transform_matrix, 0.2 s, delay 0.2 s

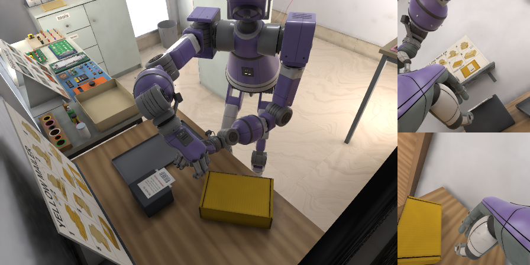R 667 -25 260, 1 2 -100, 37 93 3, 20, tips 15 30 124, 21 64 126, 4 64 126, -13 65 122. L 555 -141 87, 74 -48 -47, -39 26 -88, 24, tips 15 -27 124, 21 -66 125, 4 -66 125, -13 -67 122. Base. Camera 1105 178 883, -65 -27 -71, -31 95 -8
right matrix: -0.930 0.368 0.009 0.667 0.368 0.929 0.024 -0.025 0.001 0.026 -1.000 0.260; gripper: 0.020; thumb: 0.015 0.030 0.124; index: 0.021 0.064 0.126; middle: 0.004 0.064 0.126; ring: -0.013 0.065 0.122
left matrix: -0.552 -0.393 0.736 0.555 -0.834 0.263 -0.485 -0.141 -0.004 -0.881 -0.473 0.087; gripper: 0.024; thumb: 0.015 -0.027 0.124; index: 0.021 -0.066 0.125; middle: 0.004 -0.066 0.125; ring: -0.013 -0.067 0.122
base: 0.000 0.000 0.000

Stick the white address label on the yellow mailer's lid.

right matrix: -0.930 0.368 0.009 0.667 0.368 0.929 0.024 -0.025 0.001 0.026 -1.000 0.259; thumb: 0.015 0.029 0.125
left matrix: -0.550 -0.396 0.735 0.564 -0.835 0.264 -0.483 -0.147 -0.003 -0.880 -0.476 0.082; middle: 0.004 -0.066 0.126
